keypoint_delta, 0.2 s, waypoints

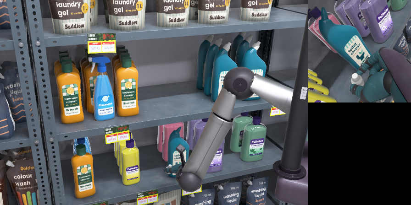R 63 784 1114, -65 47 60, 73 16 66, 8, tips 16 30 124, 16 62 125, 7 44 64, -10 41 57, -22 41 52. Camera 898, 0 41 91, 100 0 0

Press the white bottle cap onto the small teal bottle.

R547477514476469485459469478t505536483i507463480m500501498r499501499l500500500
